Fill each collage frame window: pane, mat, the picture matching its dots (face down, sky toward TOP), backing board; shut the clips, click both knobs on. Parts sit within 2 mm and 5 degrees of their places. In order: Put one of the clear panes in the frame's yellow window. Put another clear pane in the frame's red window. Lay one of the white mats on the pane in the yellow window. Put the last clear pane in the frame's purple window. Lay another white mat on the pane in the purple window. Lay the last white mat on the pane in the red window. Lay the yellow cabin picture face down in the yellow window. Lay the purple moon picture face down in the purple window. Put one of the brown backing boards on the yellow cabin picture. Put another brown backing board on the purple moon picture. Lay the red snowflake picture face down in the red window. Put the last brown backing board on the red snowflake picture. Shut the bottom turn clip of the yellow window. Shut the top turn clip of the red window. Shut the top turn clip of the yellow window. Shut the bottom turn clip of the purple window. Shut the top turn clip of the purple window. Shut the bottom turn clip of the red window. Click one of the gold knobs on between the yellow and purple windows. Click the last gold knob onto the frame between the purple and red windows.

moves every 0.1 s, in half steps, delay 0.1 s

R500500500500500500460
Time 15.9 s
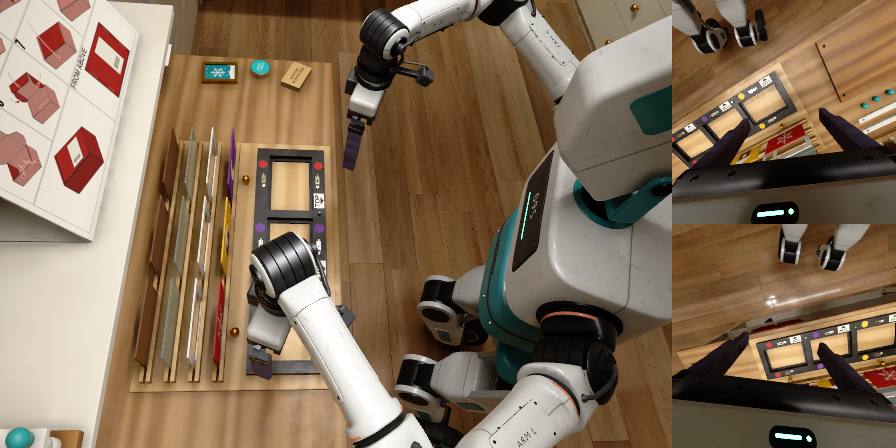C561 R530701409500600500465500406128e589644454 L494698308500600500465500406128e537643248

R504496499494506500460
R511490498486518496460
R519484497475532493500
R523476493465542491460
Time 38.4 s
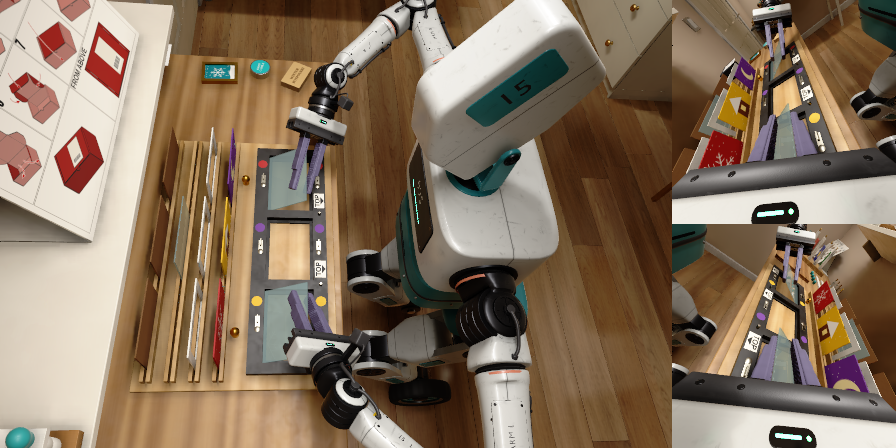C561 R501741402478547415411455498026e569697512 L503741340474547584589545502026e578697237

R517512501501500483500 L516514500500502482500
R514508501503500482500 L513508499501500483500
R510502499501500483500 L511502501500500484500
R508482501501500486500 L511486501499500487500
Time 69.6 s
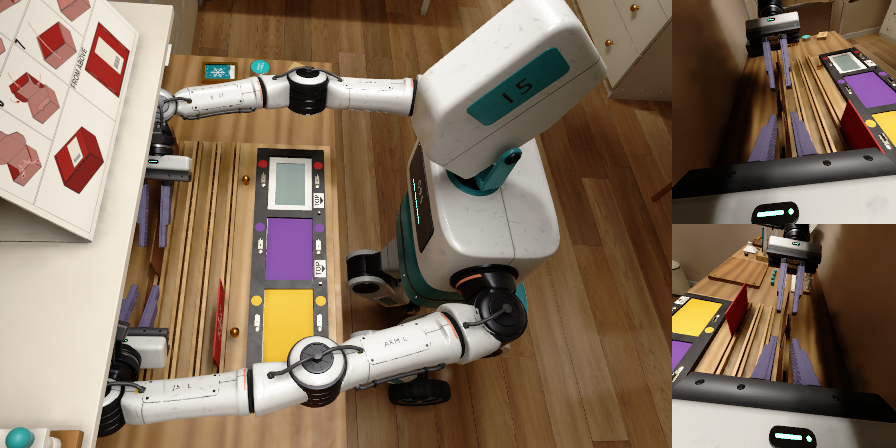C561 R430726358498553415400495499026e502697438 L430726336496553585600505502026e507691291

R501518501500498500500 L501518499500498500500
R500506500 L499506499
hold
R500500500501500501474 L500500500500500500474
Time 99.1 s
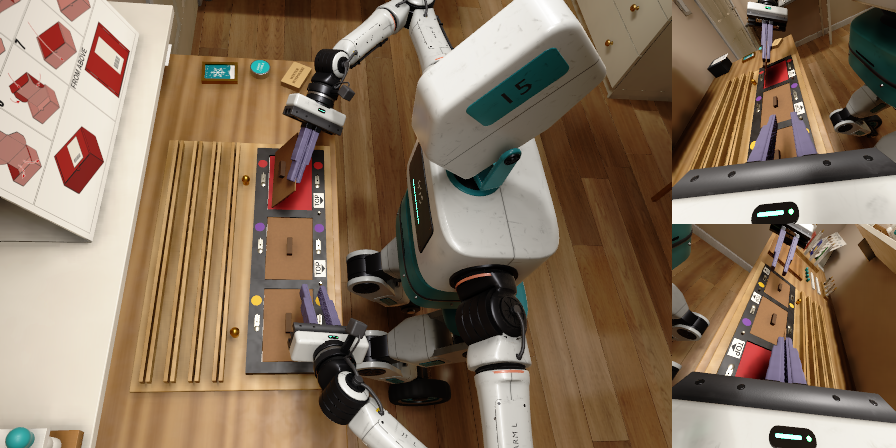C561 R497729401472551418414450498002e567696511 L508731340484551584597525502026e578695237

R493502507492494499500
R491502508493496501500
R491500505496498501524
hold
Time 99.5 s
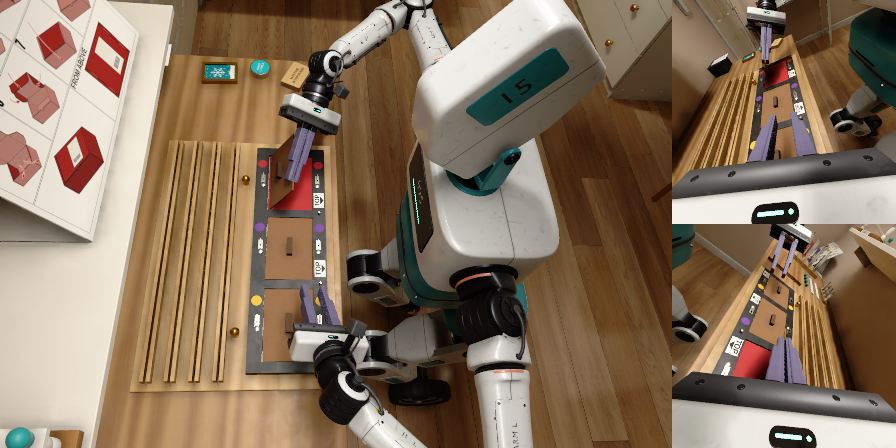C561 R495730402475547415414450498002e566697511 L508731340484551584597525502026e578695237

hold
hold
hold
hold
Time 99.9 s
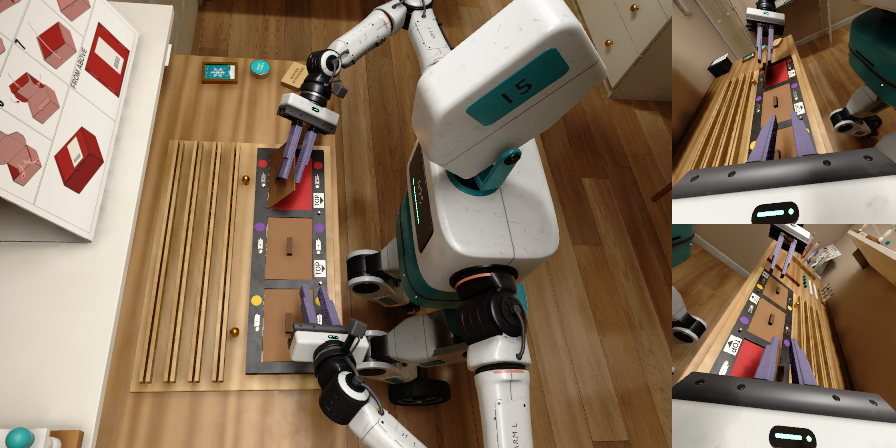C561 R494730403475546415414449498026e566697511 L508731340484551584597525502026e578695237

hold
hold
R511514501499500499500 L490504498492500499490
R525528502500500497500 L482508495483498496500
R528536502500500494500 L475512493472496493500
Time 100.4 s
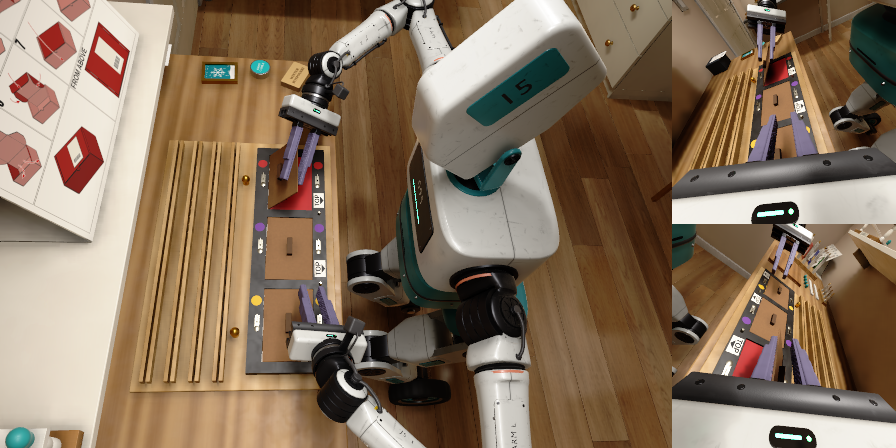C561 R496732403475546415413450498026e567697511 L507732340485555582597525501026e576695237

R527538500501500492500 L468516491466496492500
R524538500499500487500 L464518489465496491500
R524534500501500483500 L465518488464494489500e429448523
R523528501501500483500 L465516488462494491500e429438531
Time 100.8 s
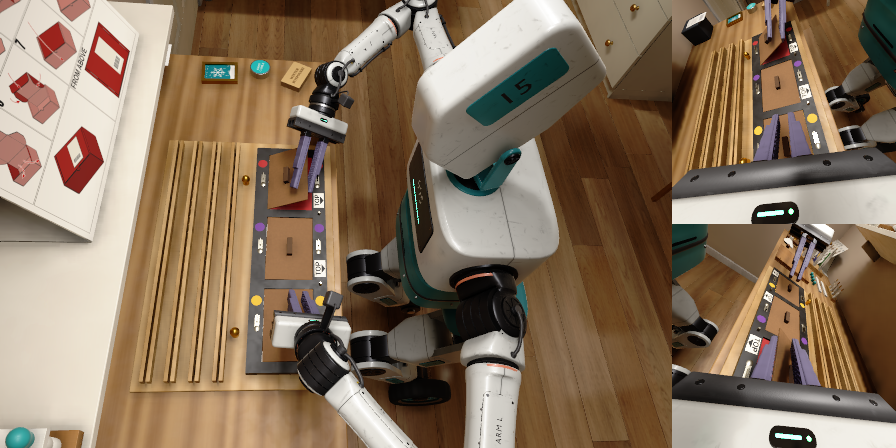C561 R502740403479547415410457498026e570697512 L500735338487574566598518499016e563688239

R518522503501500483500 L465514488464496492500
R513514502500500482500 L465514488464496492500
R510504499501500483500 L467516487462494491500
R508482501501500486500 L465514485462496491500
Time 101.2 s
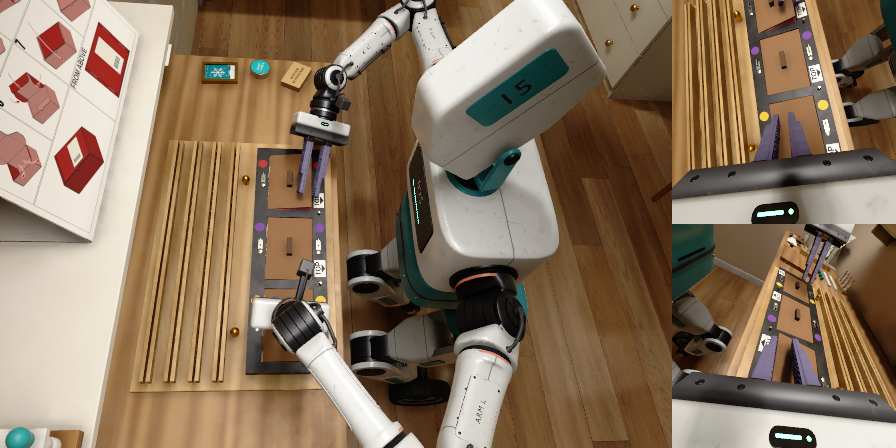C561 R506744403485550415405469498026e569698512 L492739335491590542599511498016e548675247

R508462501503500492500 L467512487465496491500
R507466505515500492500 L467512487465496491500
R504482510526502493500 L470510487466496492500
R503496513532504493500 L474508488471496494500
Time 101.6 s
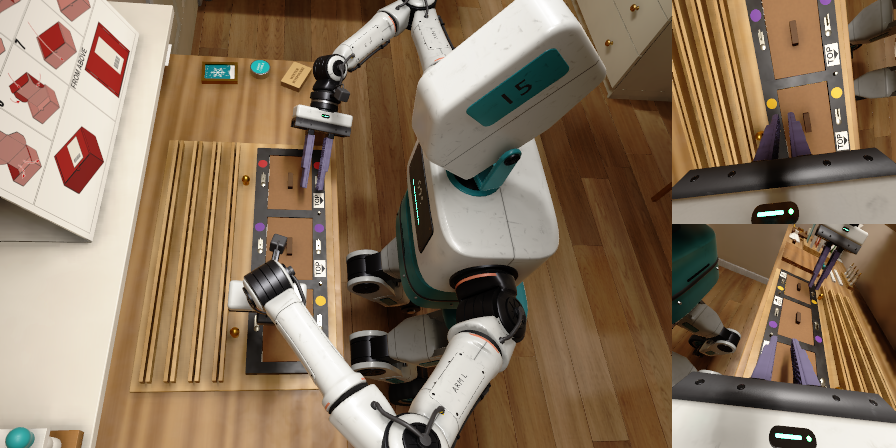C561 R507738404489558419403477497026e568697512 L485741332497599516600503500016e534666260

R505504514534506494500e464488492 L482506492478496496500e477488528
R505506517536506492500e454484490 L488504495486498496500e481484533
R505506517536504492500 L489504496490500498500
R505508517535504491500
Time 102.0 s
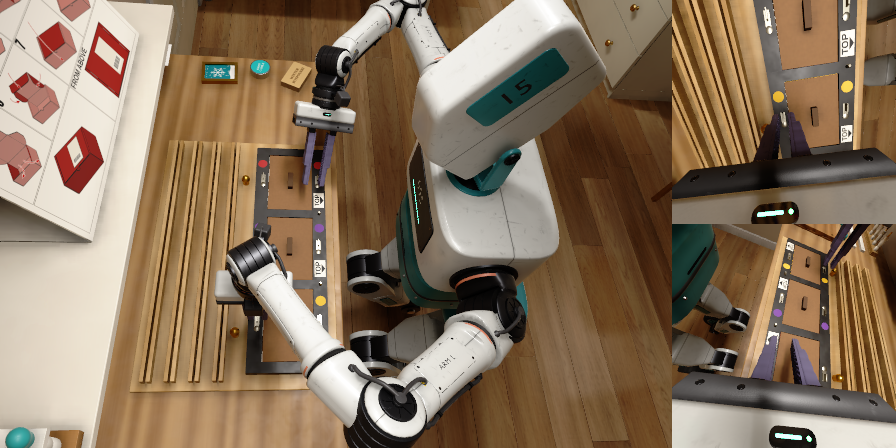C561 R508738407489577437402483495026e561695510 L481743330500600501600500502016e527662270

R505508517535504491500
R505506517536504492500
R506506519534504494500
R506508519534504494500
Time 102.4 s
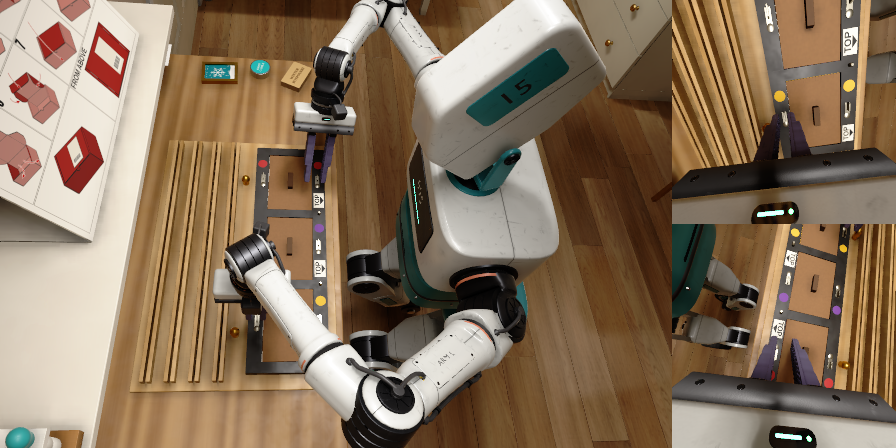C561 R509740411493591460401490495026e548692506 L481743330500600500600500501016e526661272

R506510519536506492490
R506510519536506492500e440470457
R505508517532504493500e450472459
R505504514526502496500e461478465
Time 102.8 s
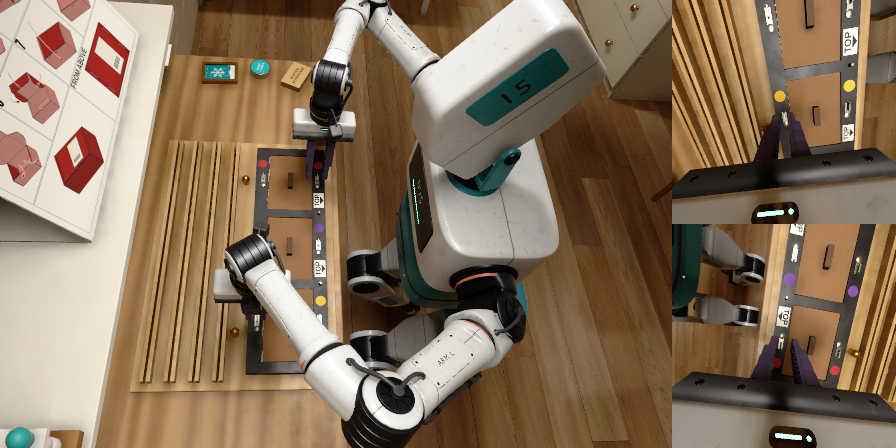C561 R510742415497599486400497497022e535686498 L481743330500600500600500501016e526661272

R505502512520502496500
R502502509513502497500
R501502504509500498500
R501502501504500499500
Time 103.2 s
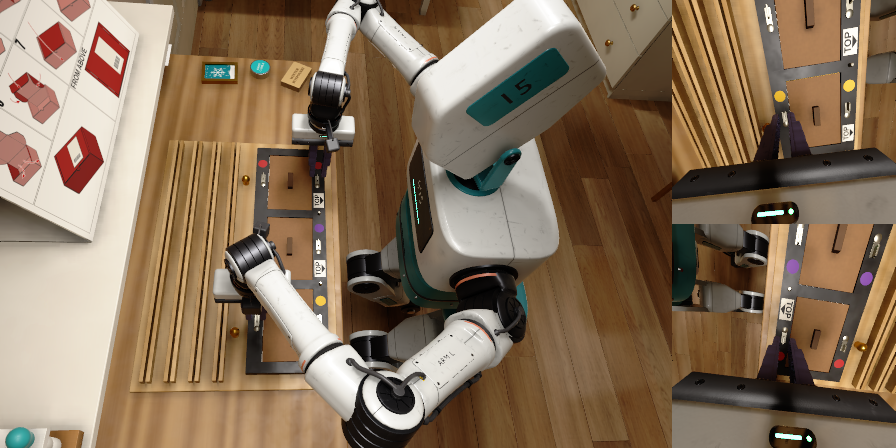C561 R511742418500600499400500498016e528683492 L481743330500600500600500501016e526661272

hold
R500500500
hold
R500502500
R500512500 L501510499
R501522499 L501522499500498500500
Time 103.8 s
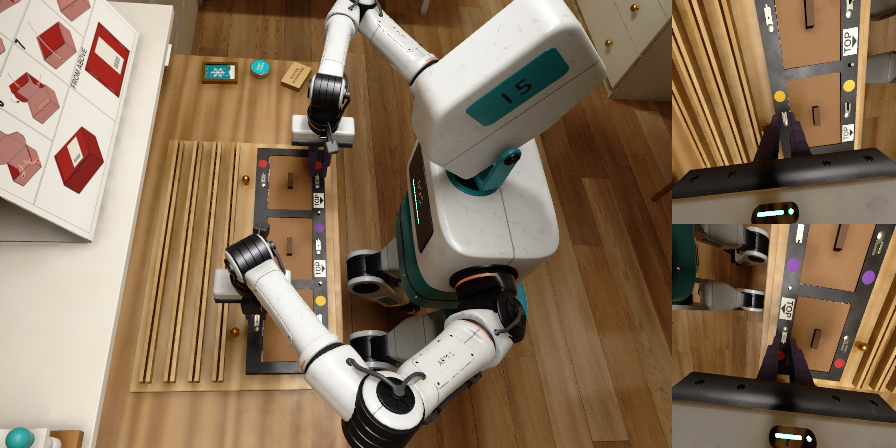C561 R511742418500600500400500499016e527682491 L481743330500600500600500501016e526661272

R501524499 L501526499
R500522500500500500484 L500522500500500500484
L500512500
R500504500 L500504500
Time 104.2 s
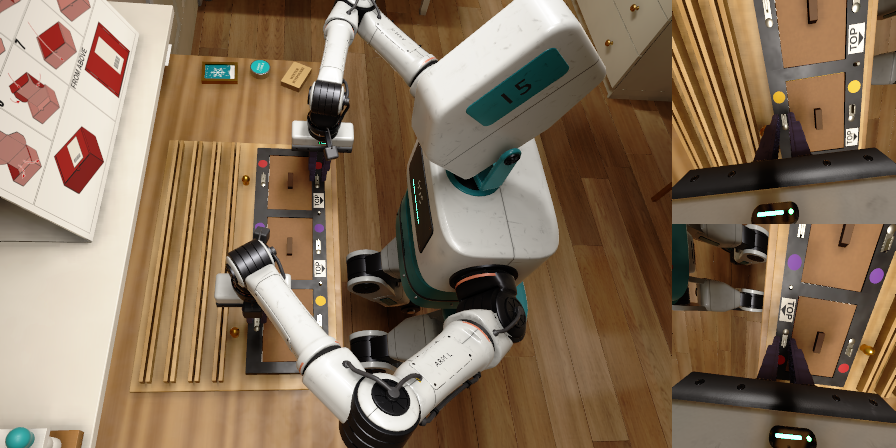C561 R511747417500600500400500499016e527685491 L481747330500600500600500502016e525663272

hold
R500502500499498501500 L500502500
R500510500500496500500 L501508499500504500500
R499516499500486500500 L503516500500514500500
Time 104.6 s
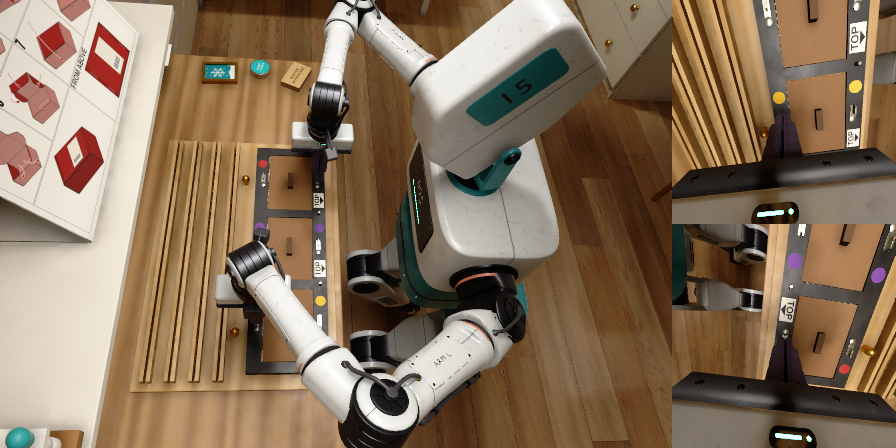C561 R511748418500600500400500498002e527685491 L481748330500600500600500502002e525663272

R492518497500448500500 L509518498499552499500
R486518496499416499500 L516518497499584499500
R489518496500436497500 L513518497500564497500
L506518498500528497500
